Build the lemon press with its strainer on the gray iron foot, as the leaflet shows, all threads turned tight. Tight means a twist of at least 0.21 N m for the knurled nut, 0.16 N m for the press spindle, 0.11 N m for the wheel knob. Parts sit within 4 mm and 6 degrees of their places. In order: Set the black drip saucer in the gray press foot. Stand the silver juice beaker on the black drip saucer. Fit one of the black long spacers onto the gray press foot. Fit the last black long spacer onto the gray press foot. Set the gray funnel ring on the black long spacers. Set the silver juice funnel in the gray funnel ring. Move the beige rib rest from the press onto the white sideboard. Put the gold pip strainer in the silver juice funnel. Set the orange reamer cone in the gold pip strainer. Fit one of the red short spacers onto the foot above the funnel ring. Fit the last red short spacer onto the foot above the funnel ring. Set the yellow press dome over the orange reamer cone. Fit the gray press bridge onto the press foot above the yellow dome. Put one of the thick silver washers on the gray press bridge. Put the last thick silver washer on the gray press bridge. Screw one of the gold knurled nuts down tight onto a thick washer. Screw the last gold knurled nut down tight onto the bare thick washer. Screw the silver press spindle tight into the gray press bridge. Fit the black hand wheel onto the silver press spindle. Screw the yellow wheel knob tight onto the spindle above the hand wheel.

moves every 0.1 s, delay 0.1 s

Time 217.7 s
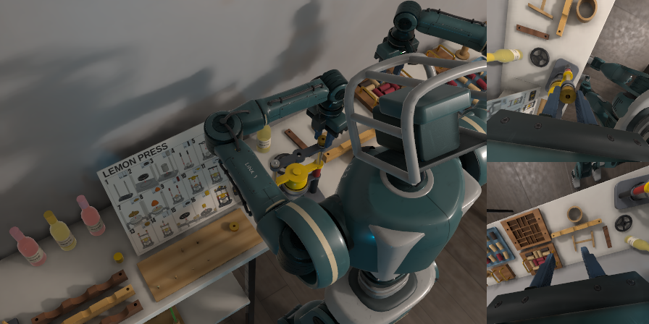C555 R595752500501600499411501454050e662703468 L544764451500600500563499423029e478710415

L500500500500500500500
hold
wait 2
L500500500500500500510
hold
hold
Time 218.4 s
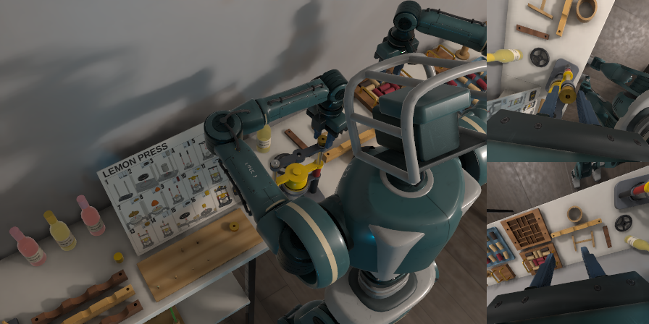C555 R595752501501600499411501454050e662703468 L544764451500600500563500422039e478710415

hold
L500500500500498500500
L499501501500479500500
L499501501500456500500
L499501500500445500500
L500500499500442500500e500493499
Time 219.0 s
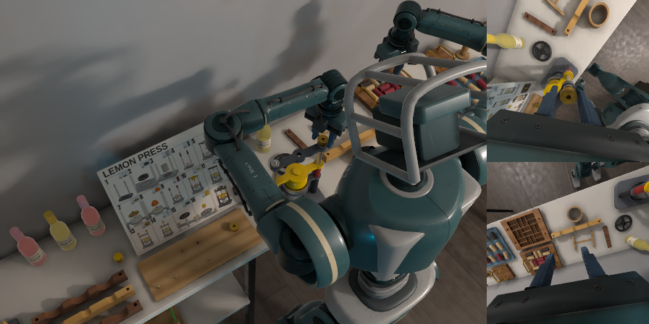C555 R595752501501600499411501454050e662703468 L544765451500600500590500456039e478710415

L500500500500441500500
L500500500500441500500
L500500500500441500500
L500500500500441500500e500493499
L500500500500442500500
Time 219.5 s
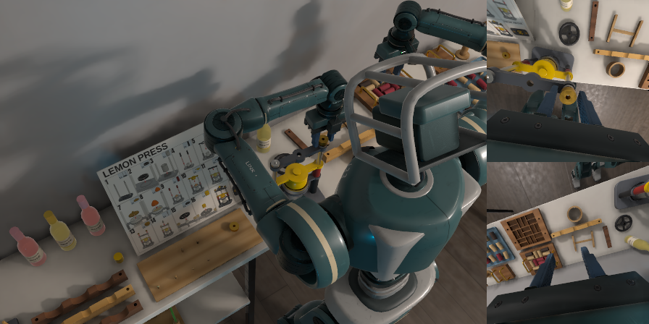C555 R595752501501600499411501454050e662703468 L544765451500600500579500561039e478706414

L500500500500442500500
L500500500500441500500e502493500
L500500500500441500500
L501500500500441500500
L500500499500442500500e501493499
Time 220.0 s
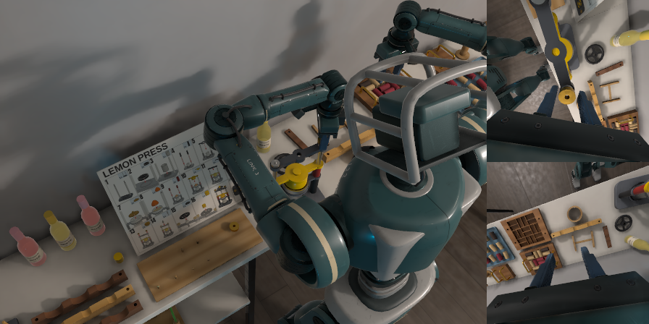C555 R595752501501600499411501454050e662703468 L544765451500600500492500600039e478704414

L500500500500441500500
L500500500500441500500
L500500500500441500500e502491499
L500499500500441500500
L500500500500441499500
